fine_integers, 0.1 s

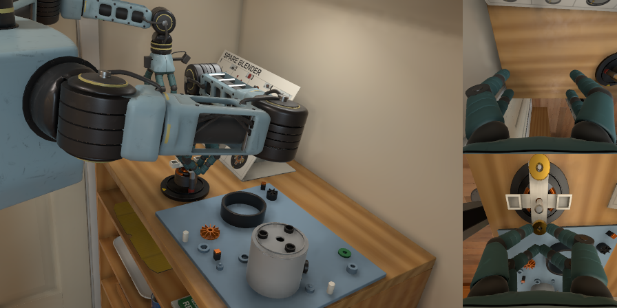R 451 -61 95, 0 0 -100, 95 -31 0, 17, tips 18 -16 130, 19 16 131, -19 5 127, -19 -7 127. L 584 234 160, 0 0 -100, -31 -95 1, 91, tips 18 53 131, 19 -54 131, -19 -53 131, -19 53 131. Base. Camera -208 -672 577, 71 55 -44, 65 -75 10
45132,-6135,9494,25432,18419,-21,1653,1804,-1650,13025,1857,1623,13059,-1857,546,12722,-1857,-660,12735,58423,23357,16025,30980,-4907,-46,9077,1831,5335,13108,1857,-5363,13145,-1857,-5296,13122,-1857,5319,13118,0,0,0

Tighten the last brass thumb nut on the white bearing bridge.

44135,-5354,9541,30087,9007,-43,155,1823,-600,12650,1857,51,12456,-1857,-114,12422,-1857,-82,12433,58416,23378,16025,30992,-4909,-43,9091,1828,5334,13106,1857,-5365,13136,-1857,-5265,13156,-1857,5288,13152,8,3,2
